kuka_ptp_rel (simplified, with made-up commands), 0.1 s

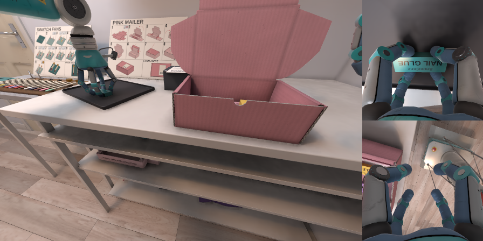R joints 88 58 -59 133 -76 95 125, 315 -165 939, 0 0 -100, -87 50 0, 46, tips 0 -30 123, 30 0 123, 0 29 123, -30 0 123. L joints 67 68 -63 89 -92 85 -24, 511 375 816, -1 0 -100, 52 -86 0, 36, tips 0 24 123, 25 0 122, 0 -25 122, -26 0 123. Torso joints 345. Base. Head 12 32. Camera 165 18 955, 83 17 -54, 21 -98 0

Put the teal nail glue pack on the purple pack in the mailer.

R: GRIP(45.9)
L: PTP_REL {A1 0.73, A2 0.37, A3 0.32, A4 0.19, A5 0.55, A6 0.89, A7 0.03}
L: GRIP(21.0)
